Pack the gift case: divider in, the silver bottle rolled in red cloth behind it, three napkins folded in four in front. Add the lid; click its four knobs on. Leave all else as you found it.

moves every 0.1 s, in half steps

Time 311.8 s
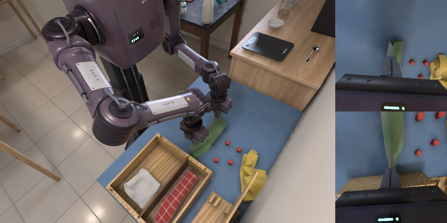C553 R509704357506600494575492434002e459595318 L537704389506600495575492435002e491654469

R473520524488500486500 L474520526488500486500
R473518524487500484500 L473520524486500486500
R473518524488498486500 L472518522486500486500
R473520524486500486500e508518510 L472518522487500484500
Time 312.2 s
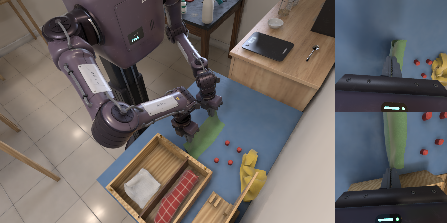C553 R503708362517597485573477436002e457599318 L531708394518597485574477436002e496651487

R475520523485500484500e510522513 L474520521487500484500
R474522521485500484500e508526514 L474522521485502484500
R474522521487500484500 L473522519485502484500
R474524521486500482500 L473524519485500484500
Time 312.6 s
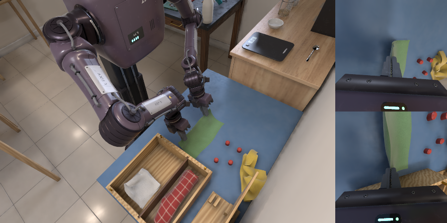C553 R498713366527593475570463439002e459605322 L527713398528593476570463439002e516642499

R474524521484500483500 L474526521485500484500
R475524519484500483500 L475526523487500484500
R475524519486498482500 L475524523486500482500
R477524518487500484500 L476522521487500484500
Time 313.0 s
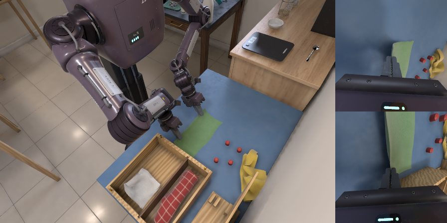C553 R493719370539585465564448444002e461613328 L522719403539586466564448444002e526639497

R479520517488500486500 L479520517488500486500
R482514514489500489500 L482516514491500489500
R489510509493500494500 L489510509494500491500
hold
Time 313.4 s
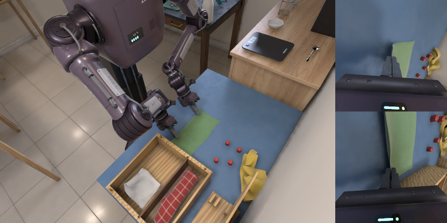C553 R490722374546579459560438449002e461620333 L518722406546579459559439448002e523641496

R496500502499500498500 L496500502
hold
hold
R498500501500500500516 L498500501500500500516
hold
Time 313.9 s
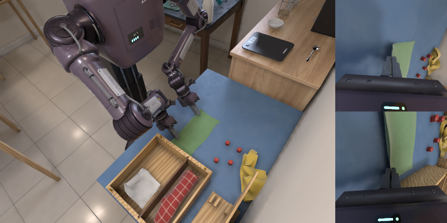C553 R489723374546578459559438449002e461621334 L518723406546579460559439448002e523641496

hold
hold
hold
hold
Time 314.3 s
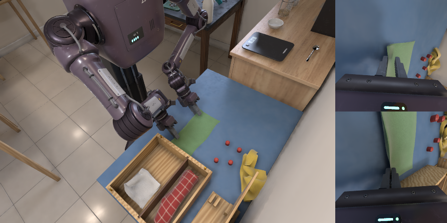C553 R489723374546578459559438449002e461621334 L518723406546579460559439448018e523641496

hold
hold
R498498501 L498498501
R494494502 L494494502
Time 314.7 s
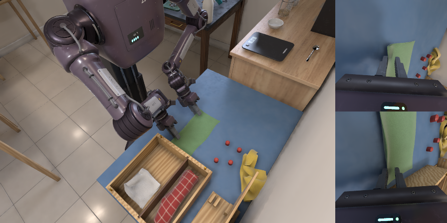C553 R489722374546578459559438449018e461621334 L518722406546579460559439448018e523641496

R491488506 L491488506
R486478512 L486476512
R482466518501498502500 L483466516500498500500
R486462519502496506500 L493462520503498503500
